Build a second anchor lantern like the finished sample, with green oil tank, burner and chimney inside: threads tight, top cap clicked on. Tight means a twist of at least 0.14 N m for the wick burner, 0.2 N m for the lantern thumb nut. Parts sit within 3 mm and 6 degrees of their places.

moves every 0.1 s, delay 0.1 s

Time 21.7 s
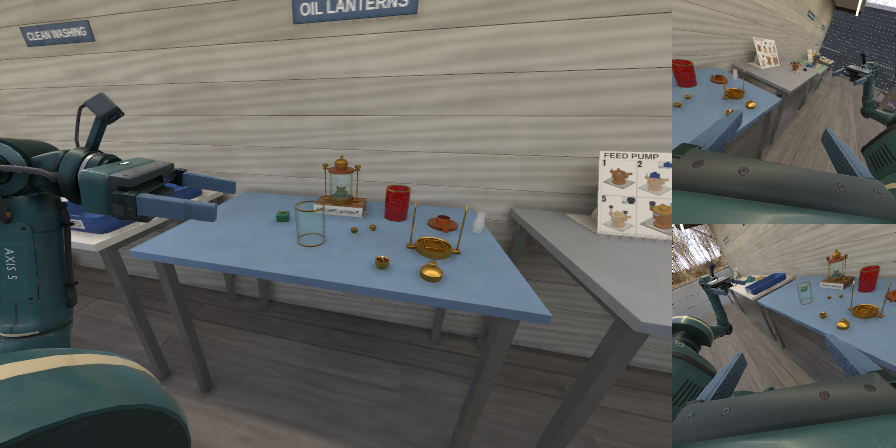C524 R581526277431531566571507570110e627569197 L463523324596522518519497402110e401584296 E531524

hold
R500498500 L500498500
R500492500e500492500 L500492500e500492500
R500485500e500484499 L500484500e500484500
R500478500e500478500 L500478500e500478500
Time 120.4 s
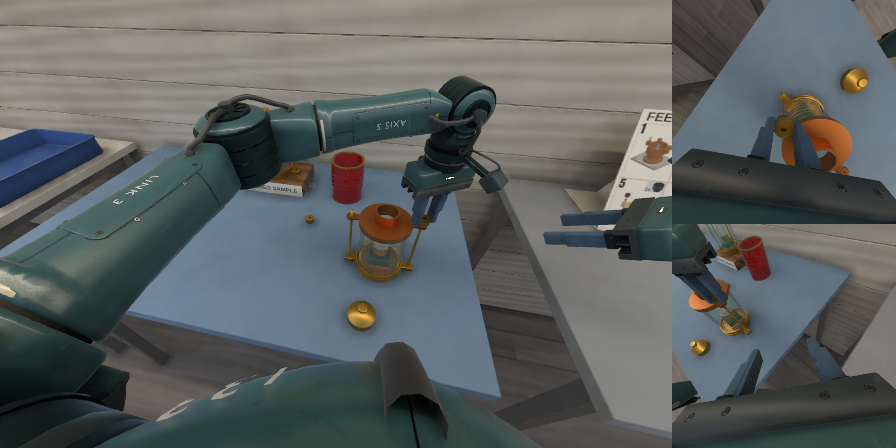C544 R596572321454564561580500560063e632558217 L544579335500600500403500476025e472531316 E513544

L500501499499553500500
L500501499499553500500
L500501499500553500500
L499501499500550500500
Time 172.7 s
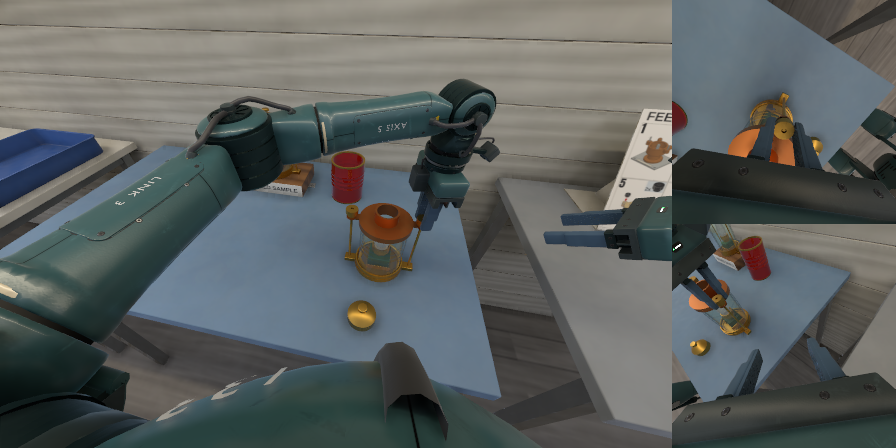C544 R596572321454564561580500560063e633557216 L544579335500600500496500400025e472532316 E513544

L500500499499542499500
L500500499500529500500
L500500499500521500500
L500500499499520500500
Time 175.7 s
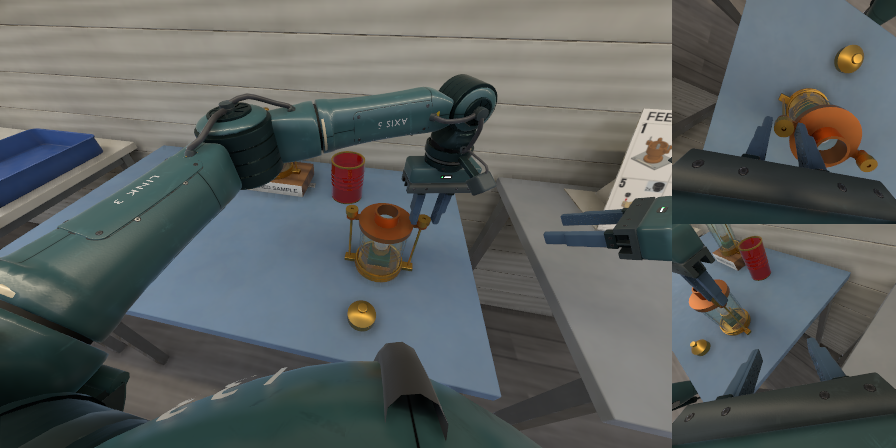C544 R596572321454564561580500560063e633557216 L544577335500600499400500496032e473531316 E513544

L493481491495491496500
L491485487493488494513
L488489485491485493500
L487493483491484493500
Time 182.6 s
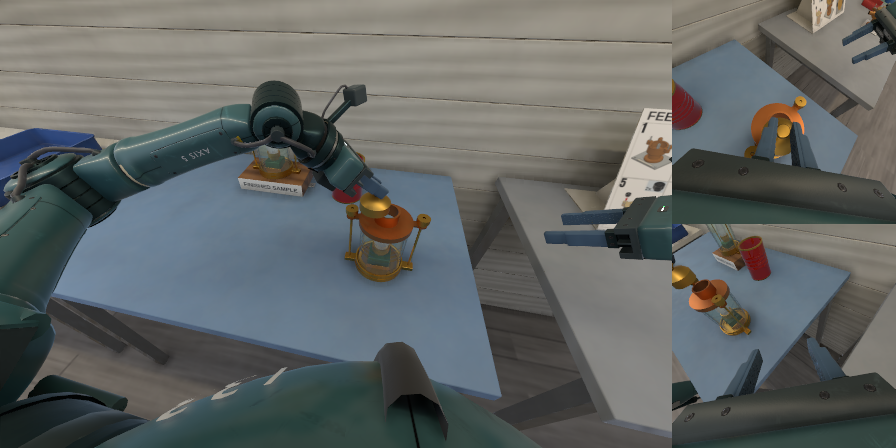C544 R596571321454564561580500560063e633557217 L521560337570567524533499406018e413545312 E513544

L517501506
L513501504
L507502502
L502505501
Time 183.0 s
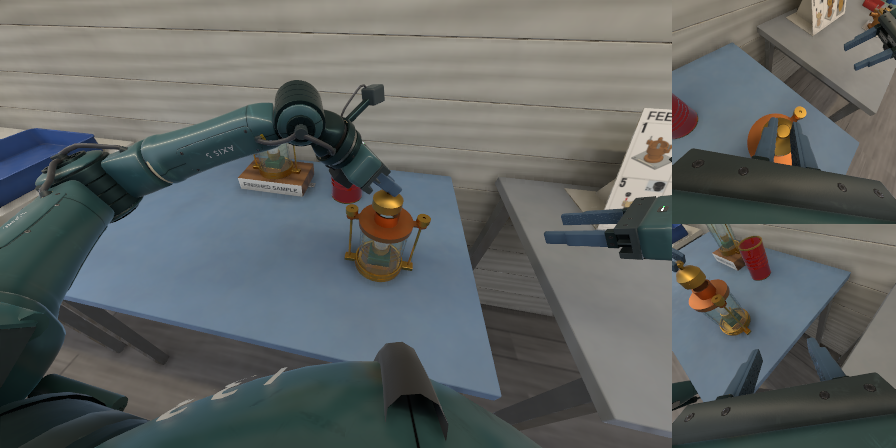C544 R596571321454564561580500560063e633557216 L528561340570568524533499406018e419545315 E513544

L500509500
L500511500
L500511500
L500511500
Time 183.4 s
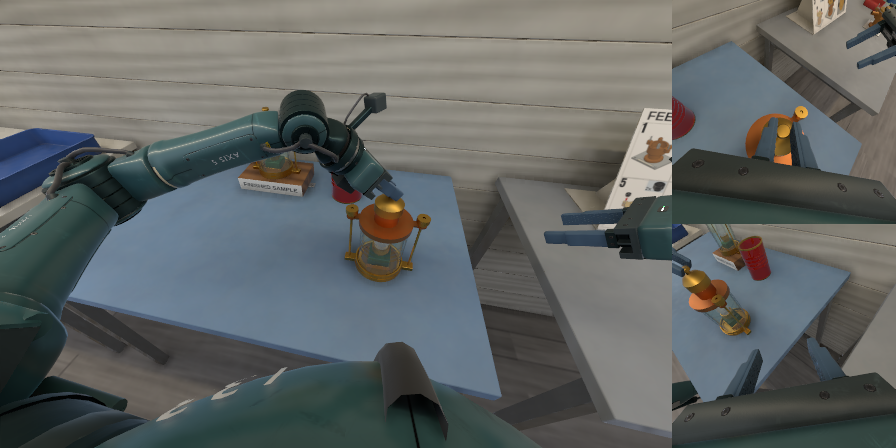C544 R596571321454564561580500560063e633557216 L529564340570567524533500406018e419547315 E513544

L499511500
L500511500
L500514500
L500519500
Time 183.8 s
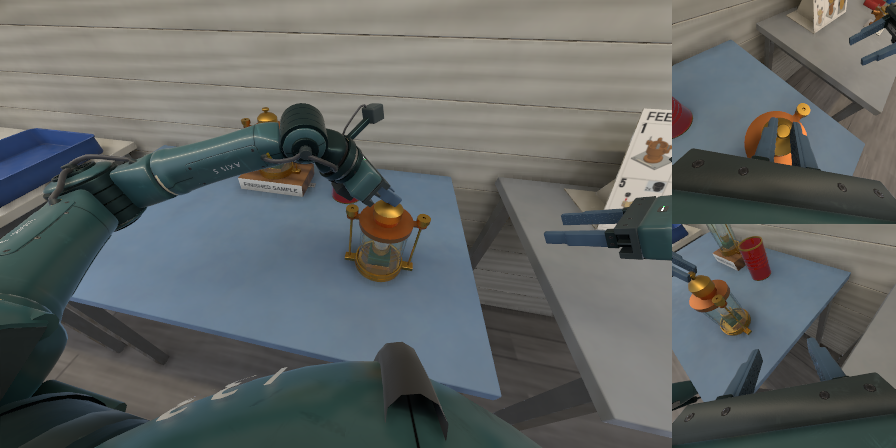C544 R596571321454564561580500560063e633557217 L529567340571566525533500406018e418549314 E513544

L500523500
hold
L500519500
hold
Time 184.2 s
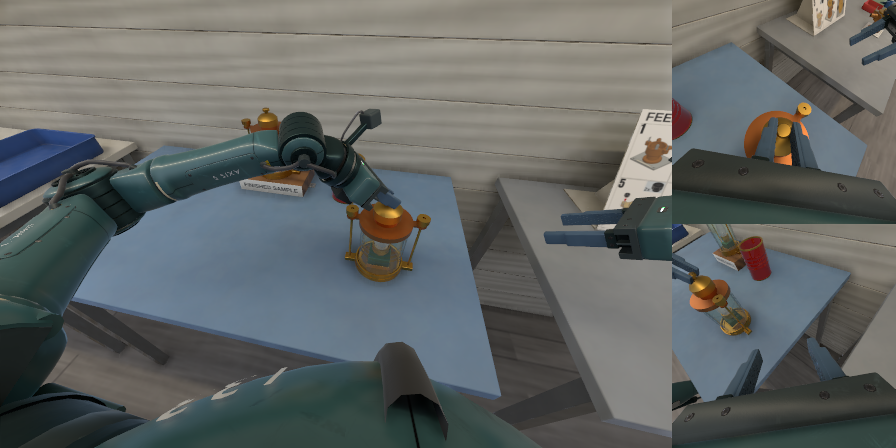C544 R596571321454564561580500560063e633557217 L528568341572564526533501406018e417551314 E513544

hold
L500513500
L500508500
L500502500
L500497500
L500496500
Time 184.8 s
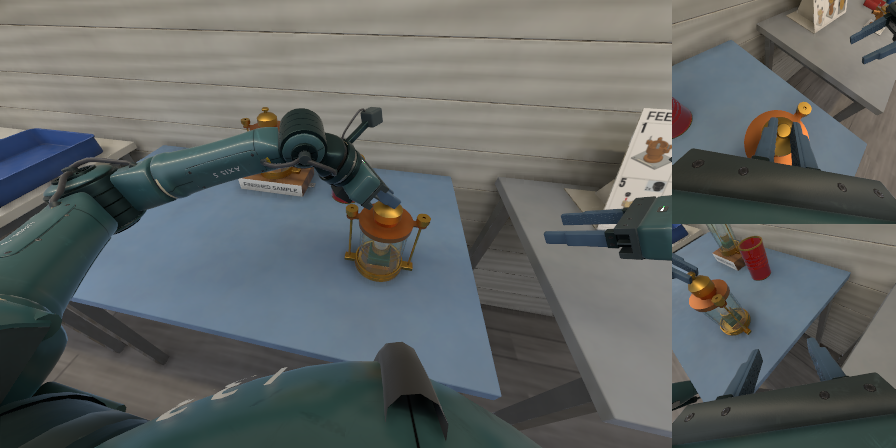C544 R596571321454564561580500560063e633557217 L528568340571566525533500406018e418550314 E513544

L500495500
hold
hold
L500495500500500499515
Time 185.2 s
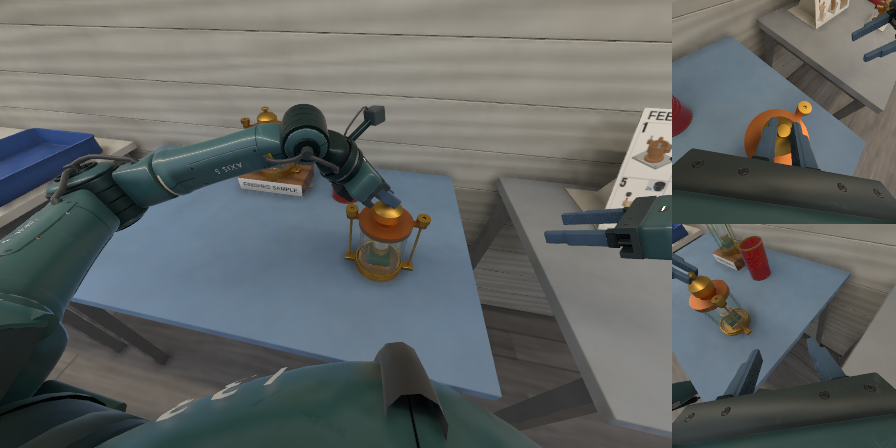C544 R596571321454564561580500560063e633557216 L528568340569568524533500406018e419549314 E513544

hold
L499501499
hold
L499500499
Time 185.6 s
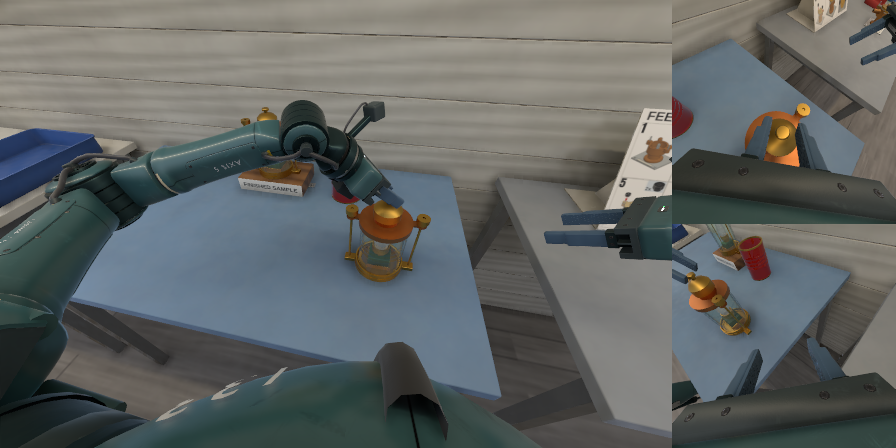C544 R596571321454564561580500560063e633557216 L528567340570567524533499406033e419549314 E513544

L497495499
L492488497
L484482495e485488496
L474478491
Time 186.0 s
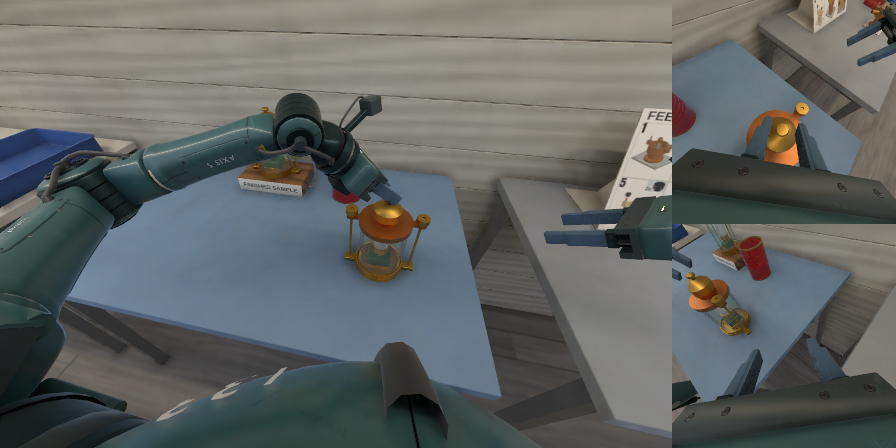C544 R596571321454564561580500560063e633557216 L526563339570567524533499406033e417548314 E513544

L464477488
L460478486
L459481486500500500500
L466486488
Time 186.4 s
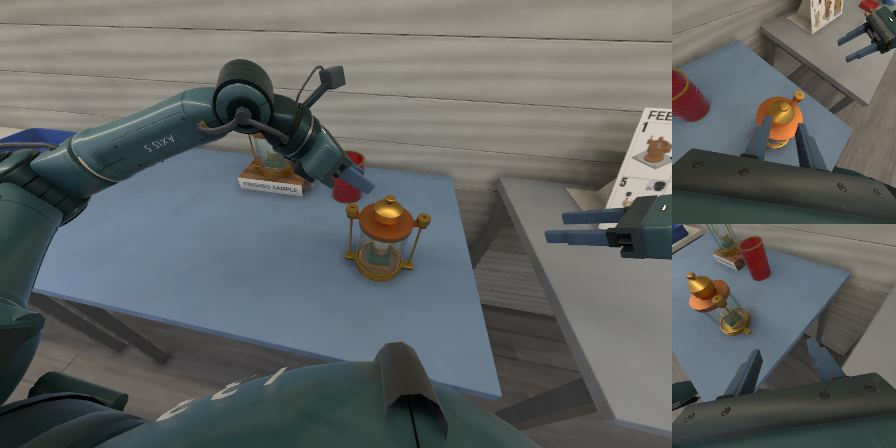C544 R596571321454564561580500560063e633557217 L511553334570567524533500406033e405542308 E513544

L476490491
L487495495
hold
L499500500
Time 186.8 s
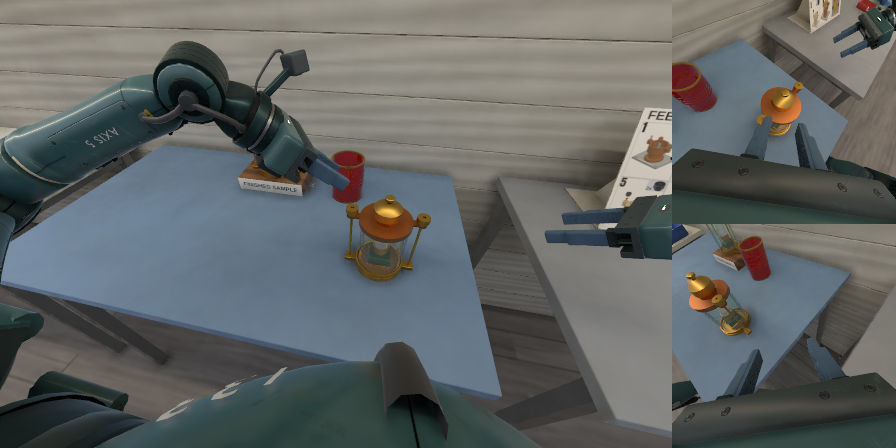C544 R596571321454564561580500560063e633557217 L502550330570567525533500406033e396540302 E513544

hold
hold
hold
hold
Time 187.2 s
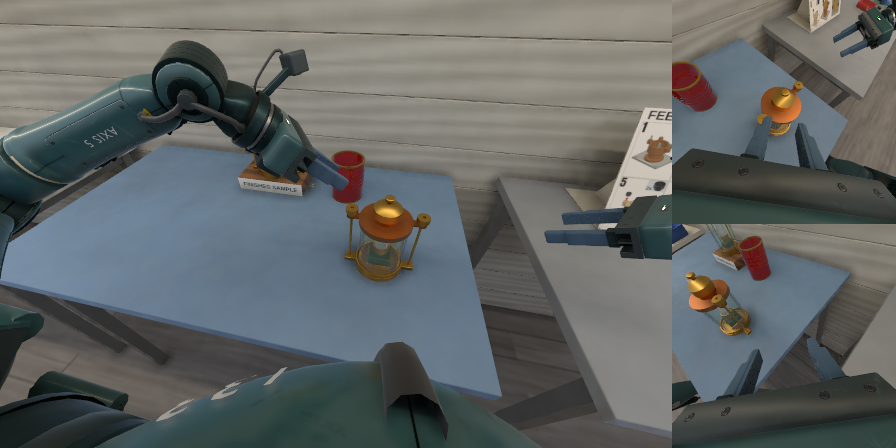C544 R596571321454564561580500560063e633557217 L502550330570567524533499406033e396540301 E513544

hold
hold
hold
hold
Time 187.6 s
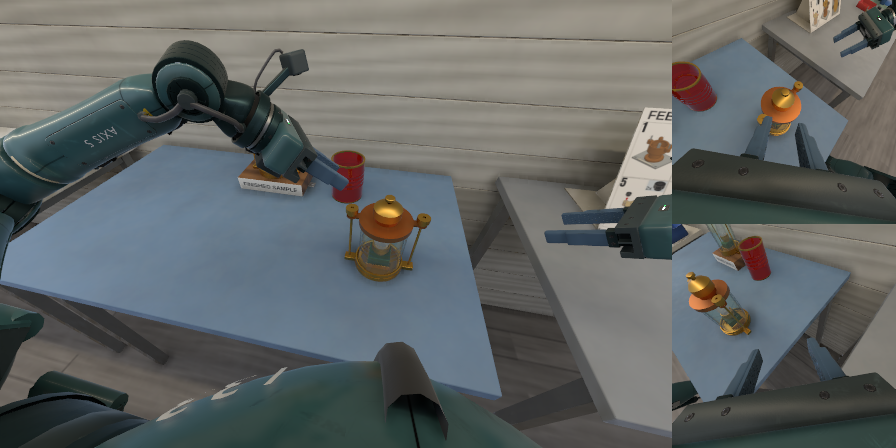C544 R596571321454564561580500560063e633557217 L502550330570567524533499406033e396540301 E513544

done
